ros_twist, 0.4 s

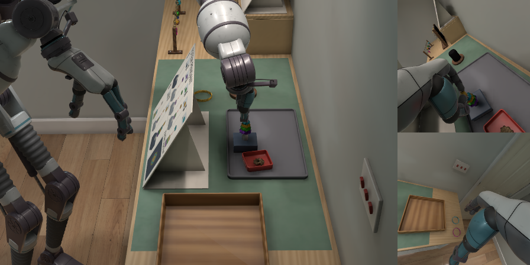R 729 -329 420, 0 0 -100, 100 0 0, 119, tips 21 -14 152, 30 130 154, 6 130 155. L 781 262 115, 0 0 -100, 46 -89 0, 2, tips 24 -42 133, 27 -73 135, 9 -55 92. Base. Camera 1518 -1173 1150, -44 70 -56, 85 52 -2

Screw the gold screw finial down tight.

right_twist: {linear: {x: 0.000, y: 0.000, z: 0.000}, angular: {x: 0.00, y: 0.00, z: 0.00}}
right_gripper: {position: 0.119}
right_thumb: {thumb_x: 0.000, thumb_y: 0.000, thumb_z: 0.000}
right_index: {index_x: 0.000, index_y: 0.000, index_z: 0.000}
right_middle: {middle_x: 0.000, middle_y: 0.000, middle_z: 0.000}
left_twist: {linear: {x: -0.001, y: 0.003, z: 0.000}, angular: {x: 0.00, y: 0.00, z: -0.39}}
left_gripper: {position: 0.000}
left_thumb: {thumb_x: 0.002, thumb_y: -0.003, thumb_z: -0.003}
left_index: {index_x: 0.001, index_y: 0.003, index_z: -0.001}
left_middle: {middle_x: 0.002, middle_y: -0.001, middle_z: -0.014}
cmd_vel: {linear: {x: 0.000, y: 0.000}, angular: {z: 0.000}}
